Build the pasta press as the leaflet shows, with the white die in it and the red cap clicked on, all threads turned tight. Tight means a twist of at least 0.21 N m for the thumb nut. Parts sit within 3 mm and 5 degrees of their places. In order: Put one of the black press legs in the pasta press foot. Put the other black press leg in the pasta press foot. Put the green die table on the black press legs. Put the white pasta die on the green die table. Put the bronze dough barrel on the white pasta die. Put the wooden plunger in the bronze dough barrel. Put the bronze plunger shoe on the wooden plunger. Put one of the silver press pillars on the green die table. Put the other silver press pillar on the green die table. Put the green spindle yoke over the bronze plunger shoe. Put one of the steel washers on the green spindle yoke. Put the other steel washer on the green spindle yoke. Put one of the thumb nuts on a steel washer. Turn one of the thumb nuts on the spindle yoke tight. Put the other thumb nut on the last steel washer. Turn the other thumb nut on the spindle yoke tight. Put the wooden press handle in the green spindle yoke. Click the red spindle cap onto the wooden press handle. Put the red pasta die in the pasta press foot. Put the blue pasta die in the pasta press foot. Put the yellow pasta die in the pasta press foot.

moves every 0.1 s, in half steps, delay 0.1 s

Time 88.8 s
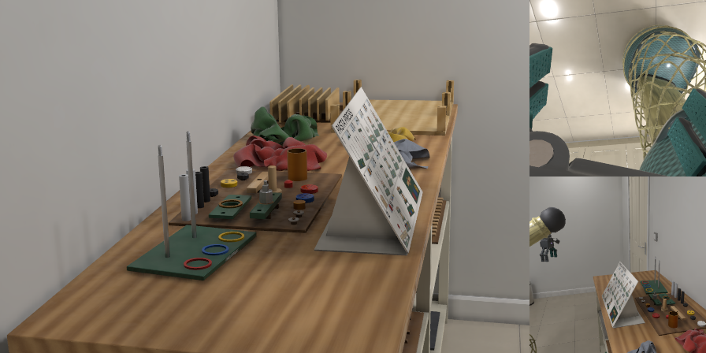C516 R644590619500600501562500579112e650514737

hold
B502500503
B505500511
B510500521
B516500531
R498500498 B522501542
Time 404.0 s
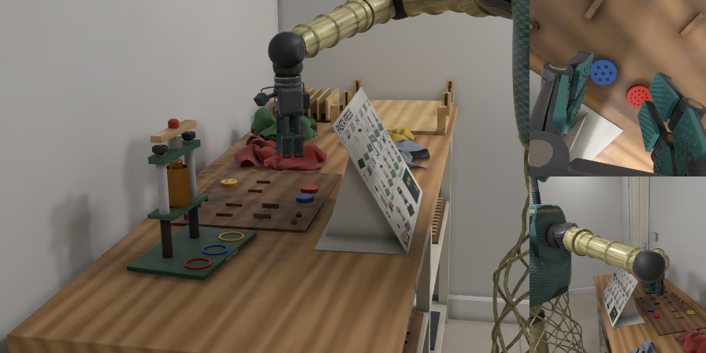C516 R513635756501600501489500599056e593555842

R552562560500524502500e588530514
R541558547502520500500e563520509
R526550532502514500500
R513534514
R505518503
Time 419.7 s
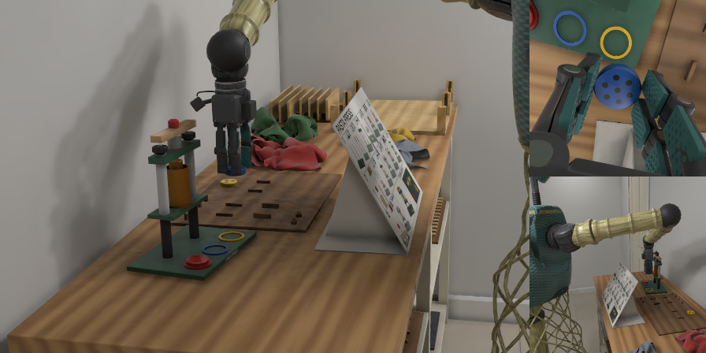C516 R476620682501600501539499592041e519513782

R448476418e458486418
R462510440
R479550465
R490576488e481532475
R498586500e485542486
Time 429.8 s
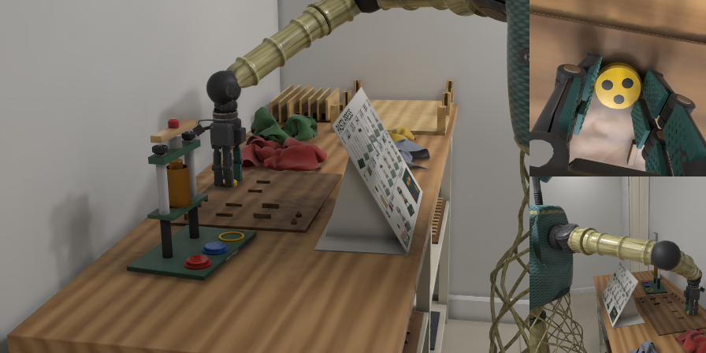C516 R471658788501600501538499592041e568545833

R502468500
R505448483
R511438459
R515448428
R521464403
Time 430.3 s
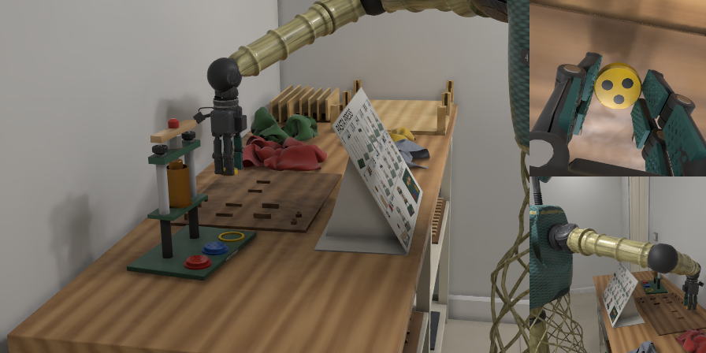C516 R473646783500600500539500592041e572547835

R523470392
R523470392
R525470392
R523470392
R516470391
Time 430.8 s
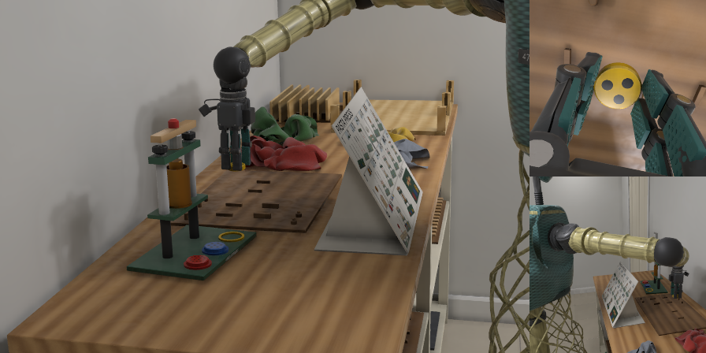C516 R479638755500600501538499592041e561539829

R510470390
R505472393e442468460
R499472394e441466454
R491474396e437460447
R483472399e436460439
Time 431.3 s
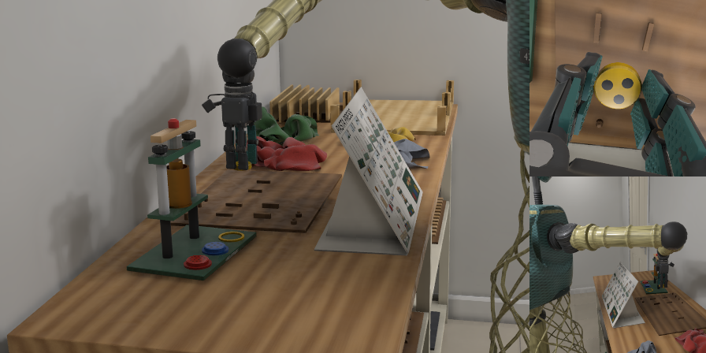C516 R482630726500600502538498592041e542526814

R480474402e437468436
R478476404
R479476406
R480480412
R485498419e450486430
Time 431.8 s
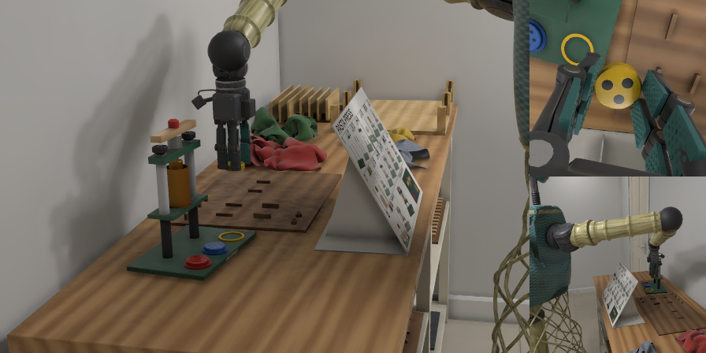C516 R477622698500600501539498592041e525515793

R492522434500500500500
R497552462
R500576488
R501590504498500500500e483534483
R501588504e483540483
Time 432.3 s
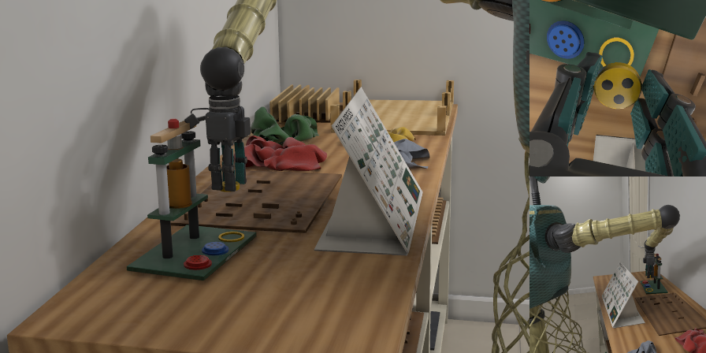C516 R476635687501600502538498592041e517519781

R500582502e482538479
R502570500e484530479
R504546499e489522486
R502520500
R502506502
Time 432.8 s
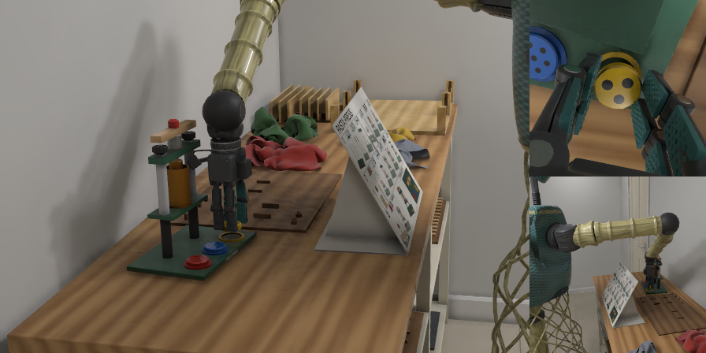C516 R476653687501600501538498592041e513526777

hold
hold
R500498498
hold
R501502496
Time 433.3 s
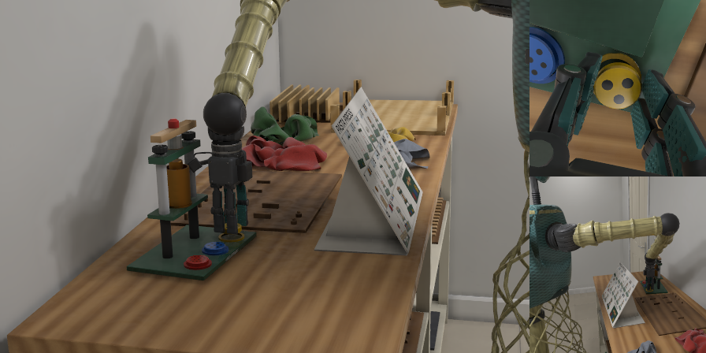C516 R476653687501600501538499592041e514526777

R501506492
R501508494
R502508498
R502510500
R502510498
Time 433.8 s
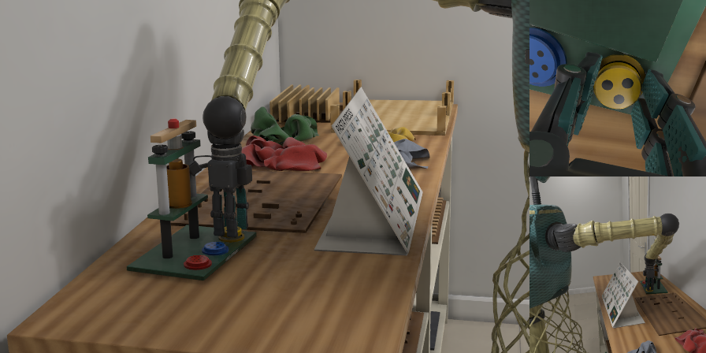C516 R476655686501600501538499592041e513527775

R500506498
hold
hold
hold
hold
R500498500
